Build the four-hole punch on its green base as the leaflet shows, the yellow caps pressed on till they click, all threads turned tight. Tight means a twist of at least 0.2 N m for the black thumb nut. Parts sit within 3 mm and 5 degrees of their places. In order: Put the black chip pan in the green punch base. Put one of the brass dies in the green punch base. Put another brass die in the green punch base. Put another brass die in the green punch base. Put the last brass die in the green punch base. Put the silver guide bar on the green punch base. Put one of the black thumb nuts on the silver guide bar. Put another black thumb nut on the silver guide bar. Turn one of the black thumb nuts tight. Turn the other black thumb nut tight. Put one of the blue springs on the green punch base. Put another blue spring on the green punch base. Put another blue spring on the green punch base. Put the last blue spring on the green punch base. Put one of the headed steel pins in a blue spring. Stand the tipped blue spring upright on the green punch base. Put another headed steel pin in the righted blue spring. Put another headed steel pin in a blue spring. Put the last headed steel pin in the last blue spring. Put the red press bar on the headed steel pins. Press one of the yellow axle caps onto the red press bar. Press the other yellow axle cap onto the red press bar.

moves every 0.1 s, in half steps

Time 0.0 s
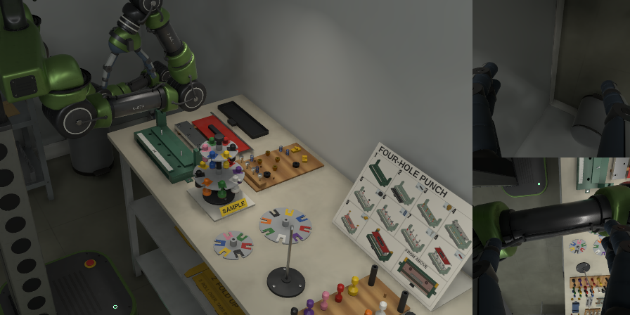C536 R431695615500600500584500554126t500425646i512574647m488574647e469719641 L431839808529588538423545455126t500575645i512426647m488426647e374777728

R498500498 L500498498
R498494496 L498494498
R498482496e500486500 L498480498e502480502
R500464496e500468498 L498462498e502462502
R500444498e500450500 L498442498e502446502
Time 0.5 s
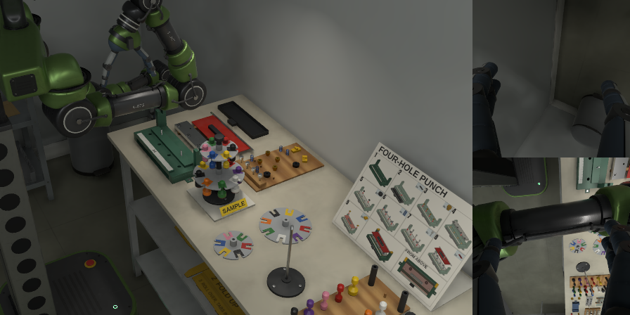C536 R431692615500600500584500554126t500425646i512574647m488574647e469717641 L431837808529588538423545455126t500575645i512426647m488426647e374775728

R498434498e500438500 L498432498e502440502
R498432498e500438500 L500432498e502440502
R498438498e500444500 L500438498e502440502
R500442498e500446498 L500440498e502440502
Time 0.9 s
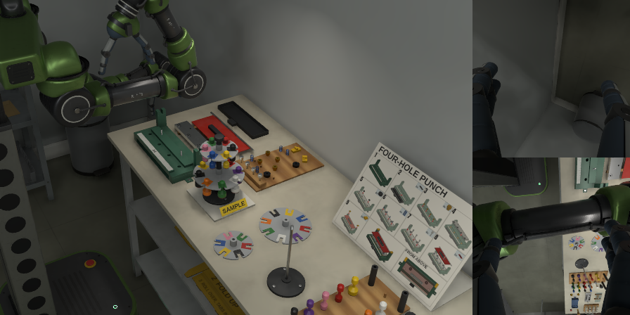C536 R431682615500600500584500554126t500425646i512574647m488574647e469707641 L431827808529588538423545455126t500575645i512426647m488426647e374767728

R500444496e500448498 L500442498e502440502
R498446496e500452498 L500444498e502440502
R498456496e500462498 L498454498e502440504
L498470498e502456504
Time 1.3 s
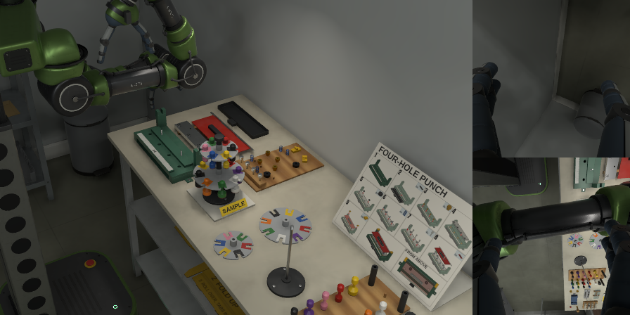C536 R431675615500600500584500554126t500425646i512574647m488574647e469699641 L432820808529588538423545455126t500575645i512426647m488426647e374758728

hold
hold
hold
L500496498
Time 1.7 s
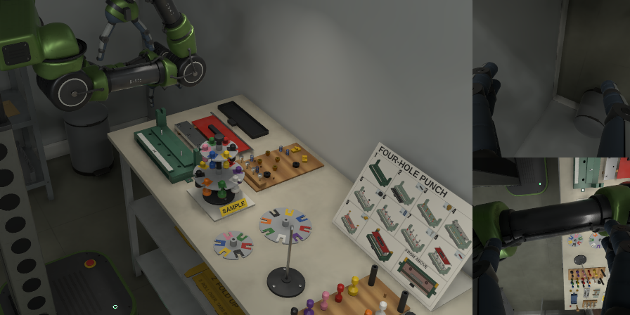C536 R431673615500600500584500554126t500425646i512574647m488574647e469697641 L431817808529588538423545455126t500575645i512426647m488426647e374755728

hold
hold
R500500500489498515500t500504500i500496500m500496500 L503492490500510500500t500496500i500504500m500504500
R503504506477496534500t500512500i500488500m500488500 L511486483500522502500t500488500i500512500m500512500
R505508514457494558500 L520476474502536502500t500488500i500512500m500512500
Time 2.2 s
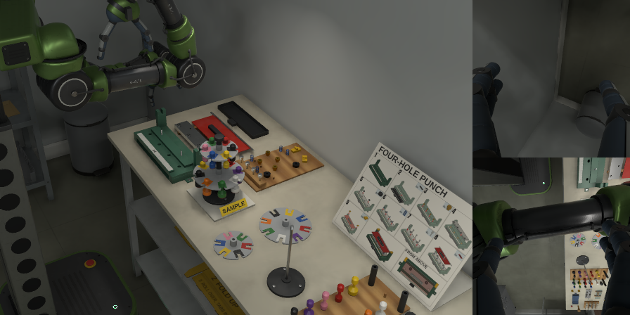C536 R431673615494600496583508555122t500430646i512569647m488569647e469700641 L432817808530588537421545458122t500570646i512431647m488431647e374756728

R510510521444494577500t500511499i500490499m500490499 L528468472504548504500t500489500i500511500m500511500
R514510525433494588500t500511499i500490499m500490499 L535464469504554502500t500489500i500511500m500511500
R517508529430494592500t500511500i500489500m500489500 L539460469504558502500t500489500i500511500m500511500
R521506530428494593500t500512500i500488500m500488500 L541458466504558502500t500489500i500511500m500511500
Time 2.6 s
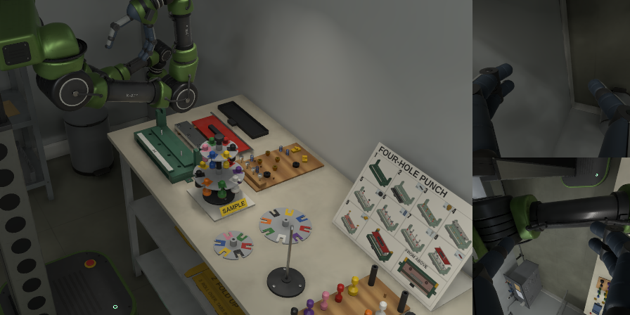C536 R432674619454582465567558546093t500445645i512555646m488555646e461723640 L437812803538588529412544481093t500556646i512446647m488446647e374757725

R525504534428494593500t500513500i500487500m500487500 L543458466506558501500t500489500i500511500m500511500
R529502538428496593500t500512500i500488500m500488500 L543458466506558501500t500489500i500511500m500511500
R536502541428496593500t500512500i500488500m500488500 L545460464508558501500t500489500i500511500m500511500
R544500546426498593500t500503500i500498500m500498500 L545460464508558501500t500489500i500512500m500512500
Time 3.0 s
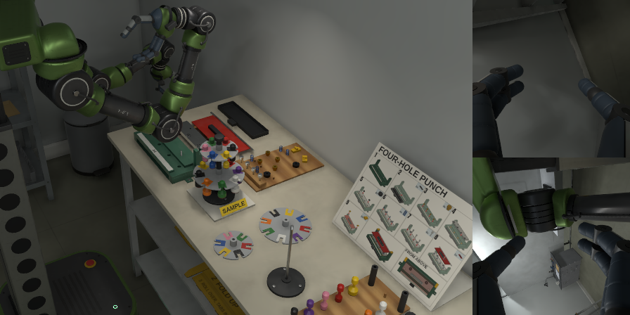C536 R435673623428539442533592521068t500457645i512542646m488542646e448747632 L443807799544587520410544507070t500544646i512457647m488457647e375758723

R552500550426498593500t500509499i500493500m500493500 L545462464508556501500t500488500i500512500m500512500
R561498553426500593500t500503500i500497500m500497500 L547462464508556503500t500488500i500512500m500512500
R569500556426502593500t500505500i500495500m500495500 L547464462508556503500
R577500558426504593500t500504500i500496500m500496500 L547466460510558503500t500491498i500507499m500507499
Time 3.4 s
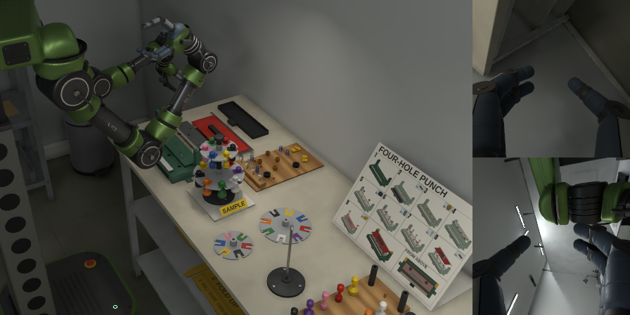C536 R445671632427468440477595477054t500465645i512536647m488536647e433764620 L452800792548587508418541539041t500529646i512472647m488472647e377757722

R587500559426504593500t500516497i500488498m500488498 L547468458510558505500t500496500i500504500m500504500
R595500558426506593500t500504500i500497500m500497500 L545470458510558505500t500493498i500506499m500506499
R603502555428508593500t500497500i500501500m500501500 L545472458510556505500t500484495i500513497m500513497
R607502549431510590500t500492502i500504501m500504501 L545474458510556505500t500496499i500503499m500503499
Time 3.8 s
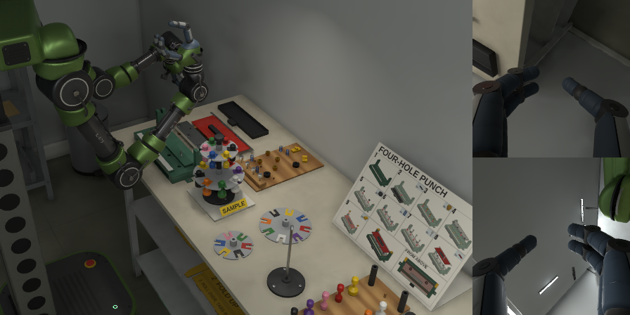C536 R460670642454418465437557447041t500472645i512530646m488530646e418774607 L459796786546589498433536565024t500520644i512479646m488479646e380756720

R610502541435510586500t500495501 L544474456511556507500t500504502i500498501m500498501
R607504531439512584500 L544476456513556507500
R606506521445514579500 L544478454513556507500
R600512518444522573500 L544482454513556507500
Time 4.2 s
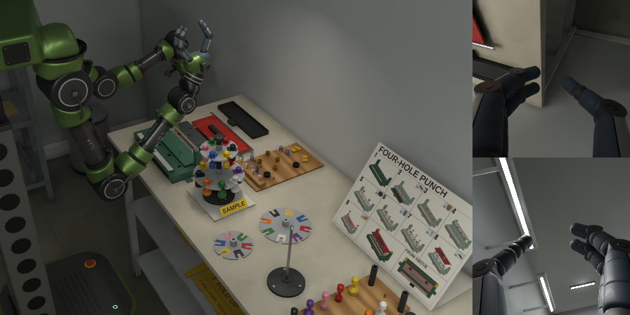C536 R478670649496400498419505441048t500467646i512532647m488532647e409777598 L466792779541591490454530584028t500523646i512478647m488478647e384755718

R592516518439528563500 L544482454513556509500
R573524530427540542500 L544484452515556509500
R556532541414548521500 L544484452515556509500
R541544555402550500500 L544488450515556509500
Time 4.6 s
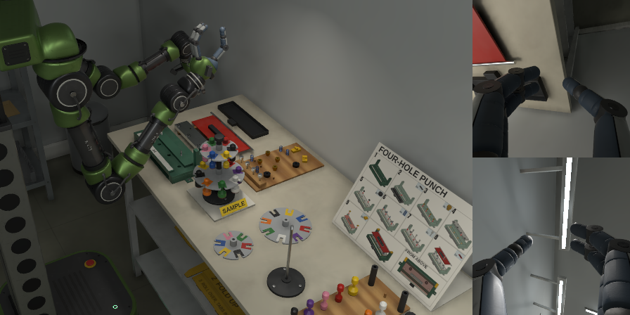C536 R492674654525408531414464463048t500467646i512532647m488532647e409778597 L473790772533593486481521596029t500524646i512477647m488477647e388753716

R531554562395548489500 L544488452515556509500
R529568562390542481500 L544490450515556509500
R529578558388536478500 L546490450515554509500
R531592552387530476500 L548490448515554509500
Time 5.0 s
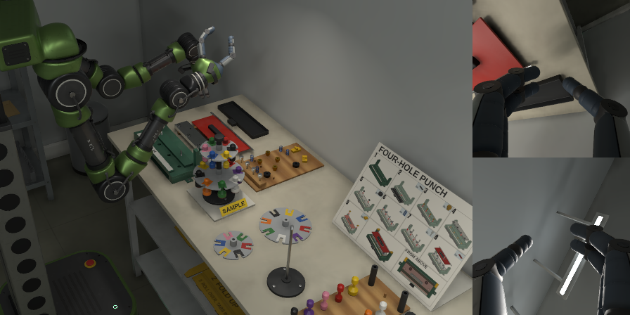C536 R497684665532436570408463508048t500467646i512532647m488532647e412777598 L480789764524596485509513599029t500524646i512477647m488477647e392751713

R532602543386524476500 L548492448517554509500
R533614533386520476500 L550494448517556509500
R536622523384514476500 L550494446517556509500
R537628511384508478500 L550494446517554509500
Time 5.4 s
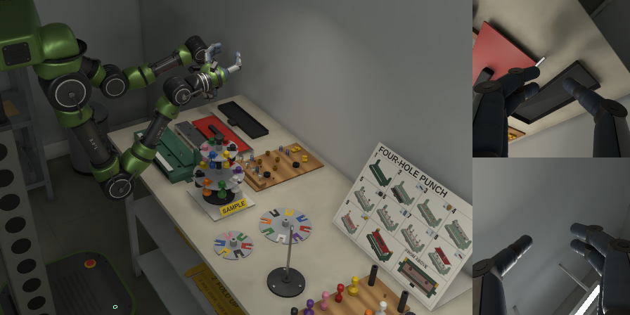C536 R503702672536482591407489534048t500467646i512532647m488532647e416776599 L488788756514598488538506592029t500524646i512477647m488477647e396749710

R540634499382500480500 L551496441517554509500
R541638486382494484500 L553496441515554509500
R544642476380488486500 L555498439515556509500
R547644468381480492500 L557498439515556509500
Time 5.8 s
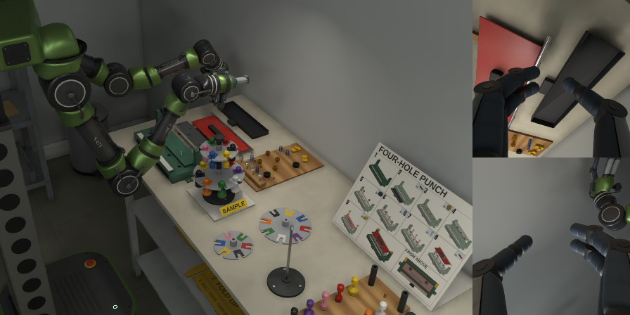C536 R508722671536529589407516533048t500467646i512532647m488532647e422773602 L495788749507599492560502580029t500524646i512477647m488477647e401745706

R549644464385474498500 L557496441515554507500
R545628464400472507500 L550496448511548507500
R537608469418474509500 L541496458508538505500
R522570480447482509500 L526496472504526504500
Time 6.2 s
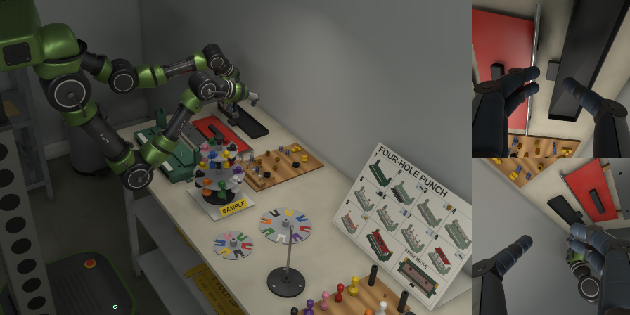C536 R517747665525578558404528503048t500467646i512532647m488532647e431769606 L504788739501600499581500558029t500524646i512477647m488477647e407739703

hold
hold
R498500498
hold
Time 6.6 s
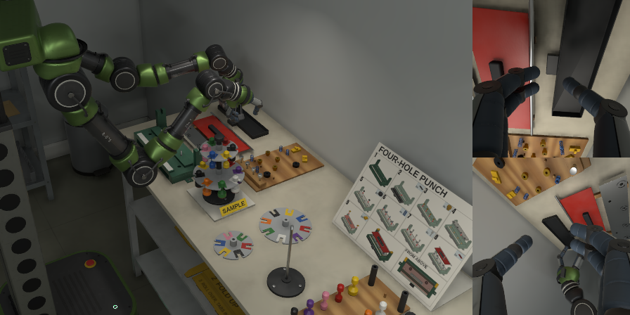C536 R518752663520585549403526496048t500467646i512532647m488532647e433768607 L506787737500600500585500553029t500524646i512477647m488477647e408738702

hold
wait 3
R496496500 L494496501
hold
hold
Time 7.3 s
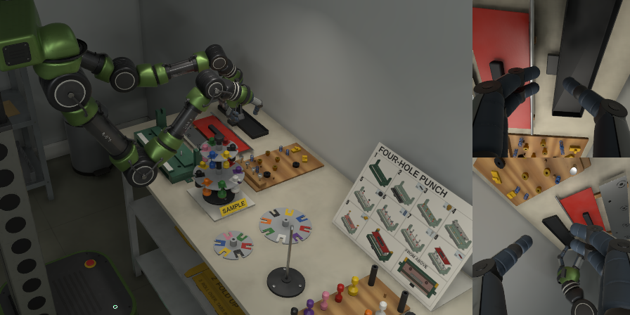C536 R518752663521585549403526496048t500467646i512532647m488532647e433768607 L506787737500600500585500553029t500524646i512477647m488477647e408738703

R496498500
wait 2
L500514498
L502528498
L504548498
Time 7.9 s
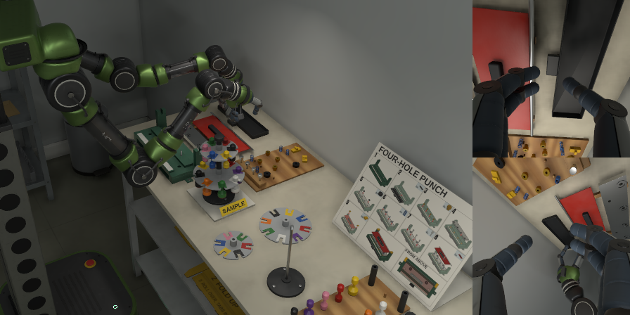C536 R518752663521585549403526496048t500467646i512532647m488532647e433768607 L506788737500600500585500553029t500524646i512477647m488477647e408738702

L506558497
L504562498
L502560498
L500552498
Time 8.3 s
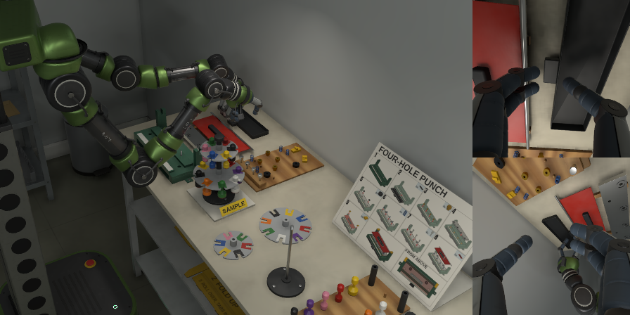C536 R518752663521585549403526496048t500467646i512532647m488532647e433768607 L507798737500600500585501553029t500524646i512477647m488477647e409736703

L498542498
L498530498
L496520500
hold
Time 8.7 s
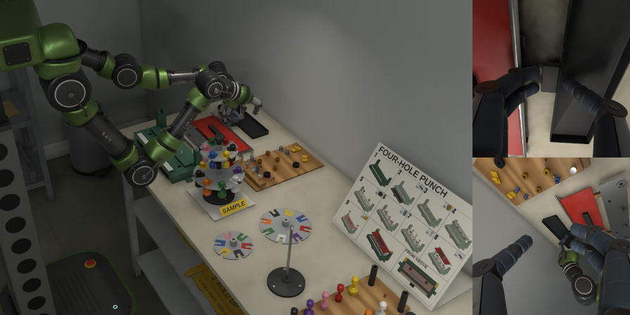C536 R518752663521585549403526496048t500467646i512532647m488532647e433768607 L507804737500600500585500553029t500524646i512477647m488477647e410735703

hold
hold
Lt500501500
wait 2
Lt500492500i500509500m500509500
Lt500497499i500503499m500503499
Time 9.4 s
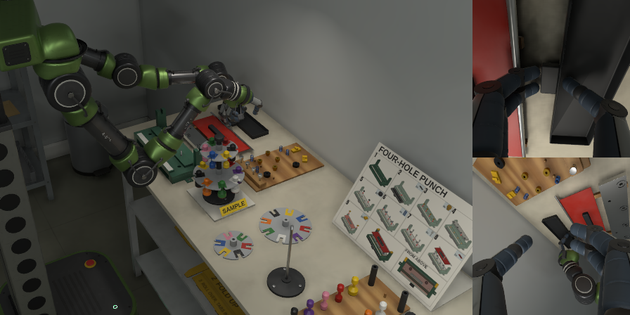C536 R518752663521585549403526496048t500467646i512532647m488532647e433768607 L508805737500600500585500553027t500522645i512479647m488479647e411734703

Lt500487496i500510497m500510497
Lt500479490i500517493m500517493
Lt500473486i500522491m500522491
hold
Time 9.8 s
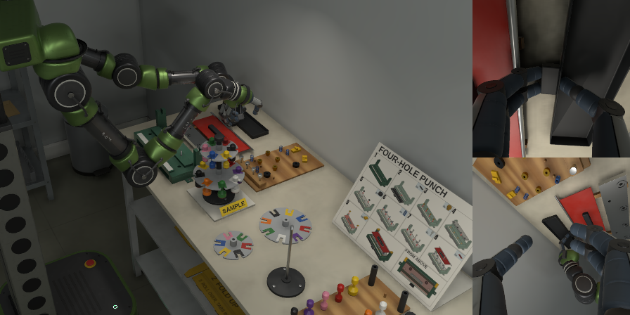C536 R518752663521585549403526496048t500467646i512532647m488532647e433768607 L507805737500600500585500553019t500518644i512481646m488481646e410734703

Lt500474487i500523490m500523490
Lt500475488
L496496498
L496490498
L496482498
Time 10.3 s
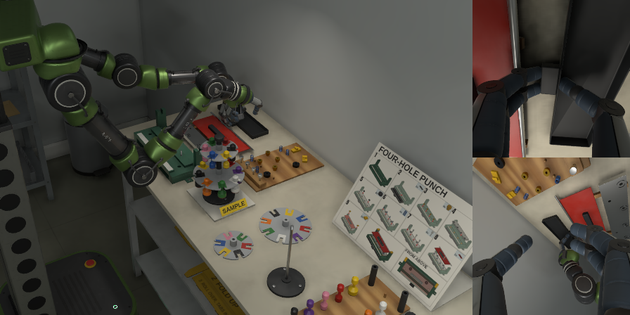C536 R518752663521585549403526496048t500467646i512532647m488532647e433768607 L507805737500600500585500553019t500517643i512481646m488482646e410734703

L496470500
L496458500
L496448500
R498494498 L483442485500498502500
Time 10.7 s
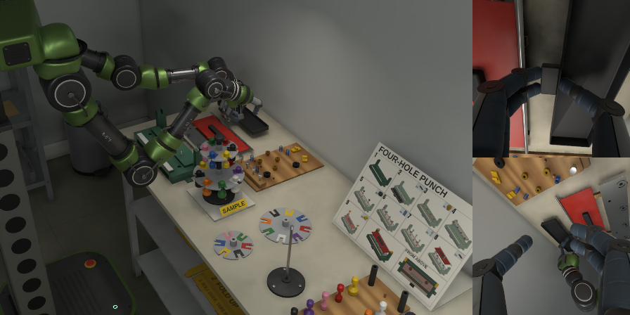C536 R518752663521585549403526496048t500467646i512532647m488532647e433768607 L507799737500600500585500553019t500517643i512481646m488482646e409736703

R502488496 L459440461501492506500
R503484490 L432442434503490508500
R507484485 L410442415506488505500
R508490481 L398440406508492501500
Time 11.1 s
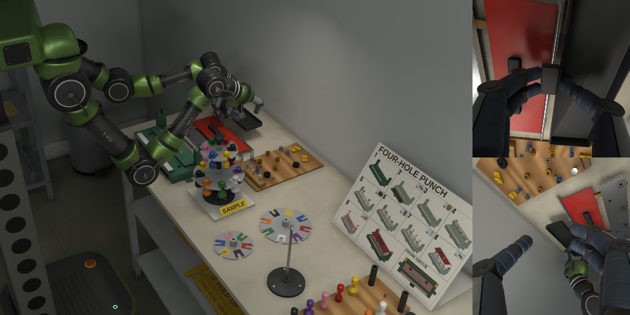C536 R519750662521585549403526496048t500467646i512532647m488532647e434768607 L498790728497600502582501557019t500517643i512481646m488482646e403746697

R510496479 L391442401510494499500
R512500479 L391446397510500495500
R512504479 L392452393508502495500
R512506479 L394456391503506494500
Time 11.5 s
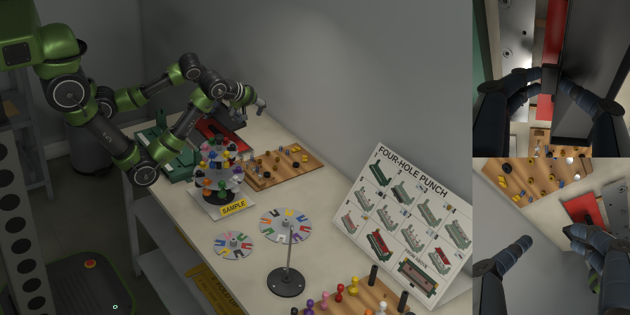C536 R521750659520585549403526496048t500467646i512532647m488532647e435767606 L482782712500600507582496558019t500517643i512481646m488482646e390760688

R512508477500502500500 L398458386498508496500
R508508481 L407462394492508499500
R507506483 L422468406488508503500
R505504488 L444478433488506505500
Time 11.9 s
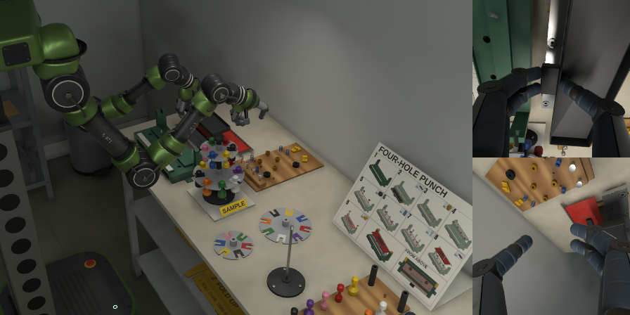C536 R523752656521585549403526496048t500467646i512532647m488532647e436768604 L468776696502600503584497554019t500517643i512481646m488482646e380767682

L467486461
L482494481
hold
L496498498498500500500
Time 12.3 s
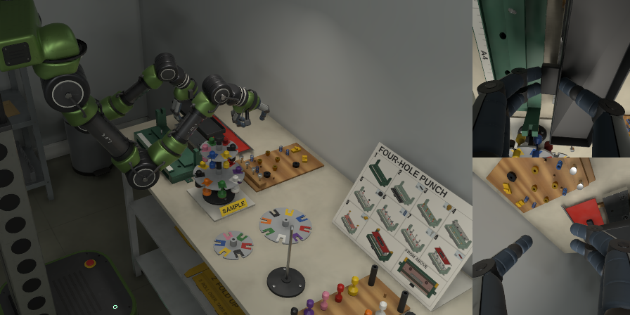C536 R523752655521585549403526496048t500467646i512532647m488532647e436768604 L465775692500600501584500554019t500517643i512481646m488482646e379768681

hold
hold
hold
R500490496500498500500 L471496488501494506500
R503482492 L440492475501490512500
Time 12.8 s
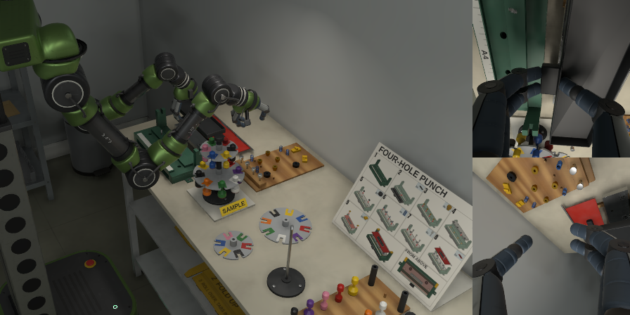C536 R523752655521585549403526496048t500467646i512532647m488532647e436768604 L465775692499600500584500554019t500517643i512482646m488482646e379768681

R505472488 L400488458501482512500
R507468487 L373486445503478510500
R507464487 L358494432502478502500
R507464487 L353504420502484496500
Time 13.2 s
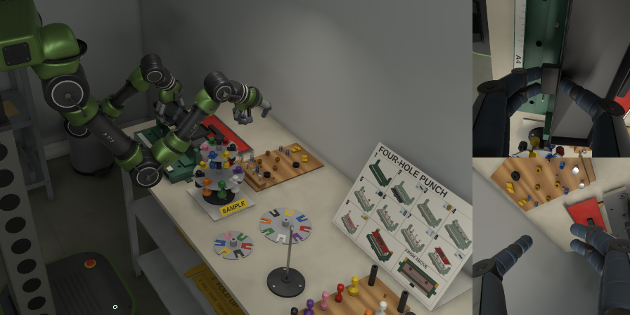C536 R525748653520585549403526496048t500467646i512532647m488532647e439766604 L451774686495600501579504561019t500517643i512481646m488482646e371772677

R507464487 L358520410499492492500
R509464487 L363534405499502492500
R509464485500502498500 L373552402501512492500
R509466485 L383570404501520494500
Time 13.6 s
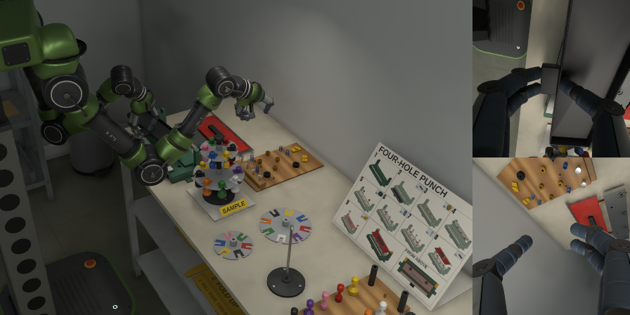C536 R526743651520585549403526496048t500467646i512532647m488532647e443763604 L427778670499600501577500563019t500517643i512481646m488482646e350778675

R509466483 L398594412500524498500
R508472481 L416612429498524500500
R506486481 L446614458496516502500
R507500483 L475602484494508503500
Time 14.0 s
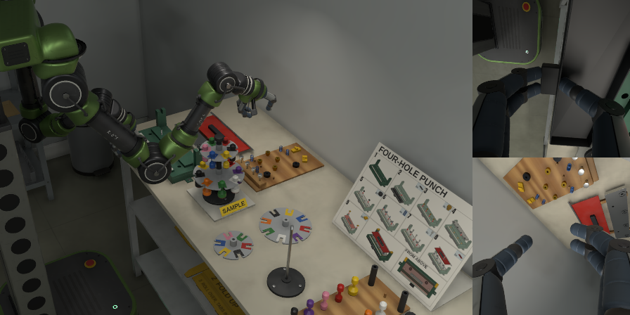C536 R528738648521585549404526496048t500467646i512532647m488532647e446761603 L415791659501600502584499555019t500517643i512482646m488482646e331779681

R503508488 L492570499494500503500
hold
R498502498500498500500
Lt500476489
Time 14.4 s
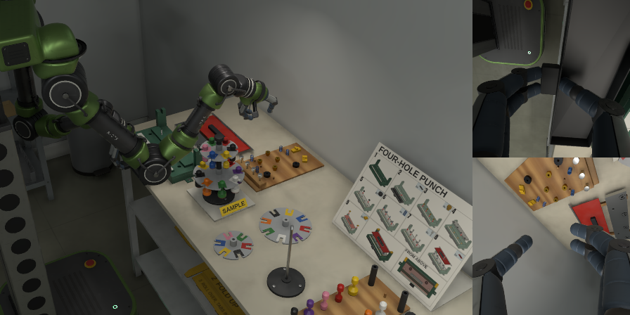C536 R529739647521585549404526496048t500467646i512532647m488532647e446762602 L413802658499600499584501554019t500517643i512481646m488482646e326779683

hold
R498498500500500500500
L498500500
L500504500500496500500
L502508500502494498500
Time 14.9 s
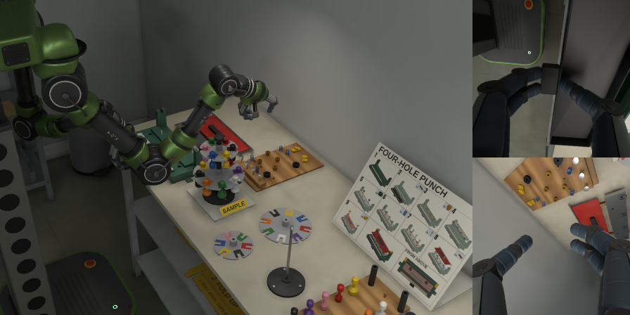C536 R529740647521585549404526496048t500467646i512532647m488532647e446762602 L413803658499600499584501554019t500517644i512482646m488482646e326779683

L502510502502490498500
L504510502
L506506503500492500500
L508502505500496500500
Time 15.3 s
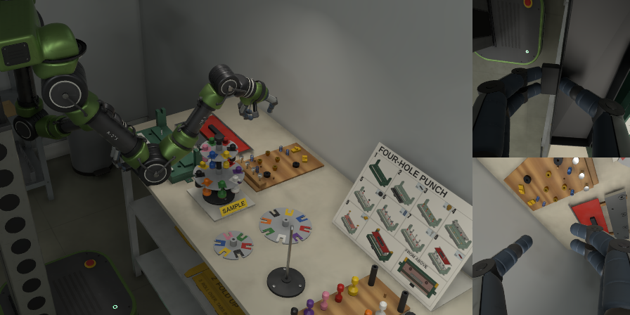C536 R529740647521585549404526496048t500467646i512532647m488532647e446762602 L414804658500600500581501558019t500517644i512482646m488482646e327779683

L511498507
L511498507
L510498505
L510500503
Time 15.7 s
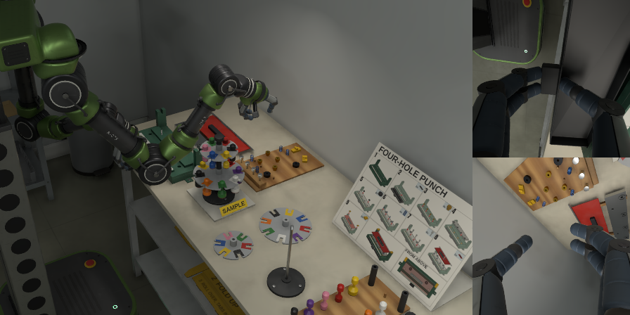C536 R529740647521585549404526496048t500467646i512532647m488532647e446762602 L416804659499600500581501558019t500517644i512482646m488482646e328779682

L510500499
L510498497
L508498501500504500500
L508498505500506500500
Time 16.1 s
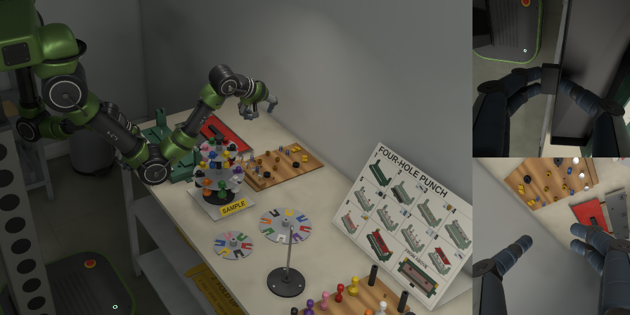C536 R529740647521585549404526496048t500467646i512532647m488532647e446762602 L418804659499600500582501558019t500517644i512482646m488482646e330779681

L507500511500508500500
L507498513500508498500
L507498513500508498500
L507498511
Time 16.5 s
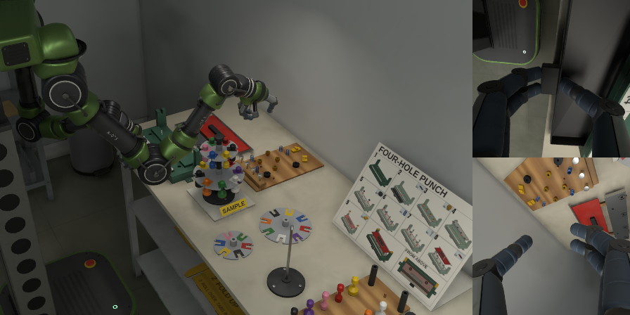C536 R529740647521585549404526496048t500467646i512532647m488532647e446762602 L419804661500600499584501554019t500517644i512482646m488482646e329779681

L509500511
L509500511500502500500
L509500511
L511498509
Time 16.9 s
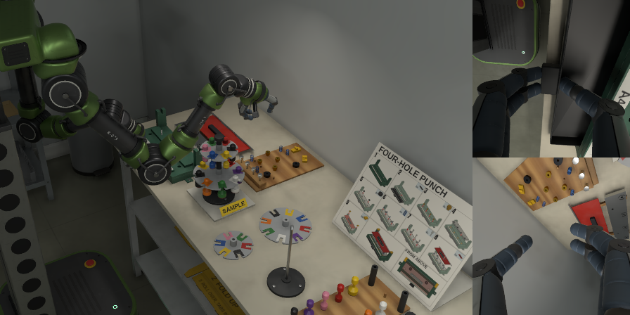C536 R529740647521585549404526496048t500467646i512532647m488532647e446762602 L421804663499600499585501553019t500517644i512482646m488482646e330779681

L511498509
L511498509
L511500509
L511500509
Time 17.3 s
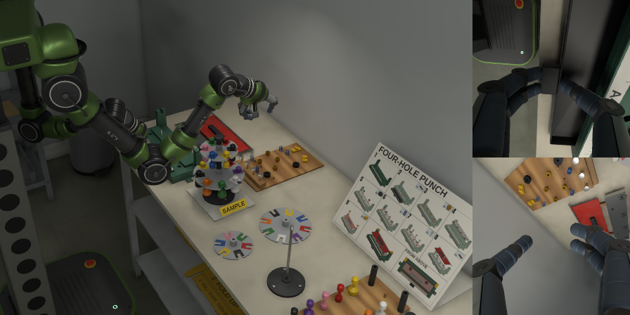C536 R529740647521585549404526496048t500467646i512532647m488532647e446762602 L423804664499600499585501553019t500517644i512482646m488482646e331779680

hold
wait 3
Lt500482493i500518493m500518493
Lt500494498i500506498m500506498
Lt500501500i500499500m500499500
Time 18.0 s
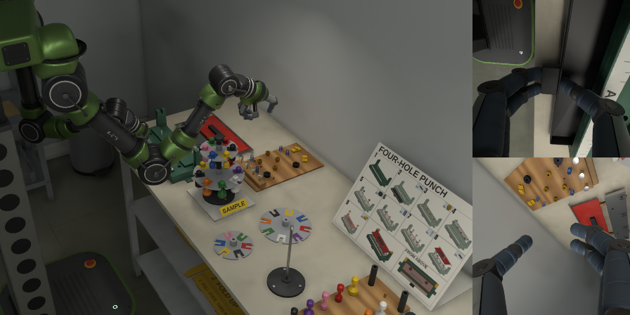C536 R529740647521585549404526496048t500467646i512532647m488532647e446762602 L424804665500600499585501553020t500519644i512481646m488481646e332779680

Lt500502500i500498500m500498500
Lt500503500i500497500m500497500
Li500497500m500497500
Lt500502500
Li500498500m500498500
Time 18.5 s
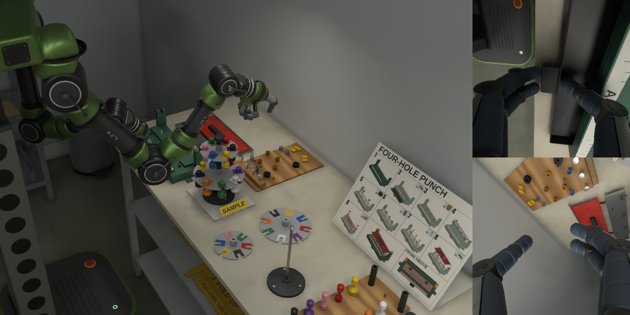C536 R529740647521585549404526496048t500467646i512532647m488532647e446762602 L424804665500600499585501553028t500522644i512477646m488477646e332779680

L498498500t500503501i500498500m500498500
L498494500t500503501
L498488500t500503501
L496480500i500499500m500499500
L492474499502500498500
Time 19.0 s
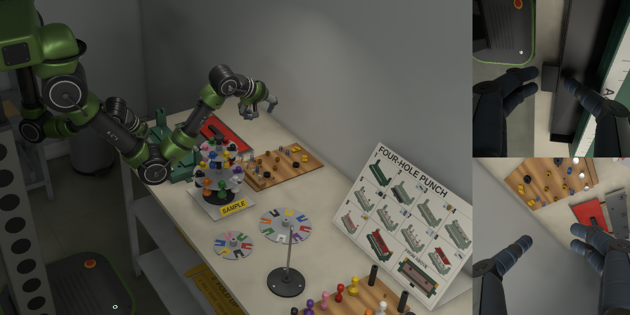C536 R529740647521585549404526496048t500467646i512532647m488532647e446762602 L424803665500600499585501553033t500525645i512476646m488476646e332779680

L481474492
L468478483
L452488474
L443496467
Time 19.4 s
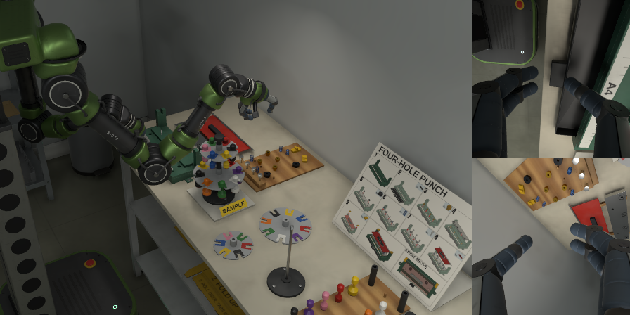C536 R529740647521585549404526496048t500467646i512532647m488532647e446762602 L420800663501600500585499553033t500526645i512475646m488475646e331779681

L445508469
L456518474
L470526482
L483528491
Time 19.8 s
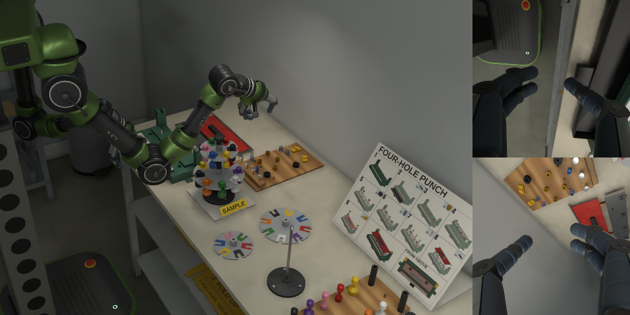C536 R529740647521585549404526496048t500467646i512532647m488532647e446762602 L413802659501600501585499553033t500526645i512475646m488475646e325779684

L498522500
L511512507
L521506514
L528500520
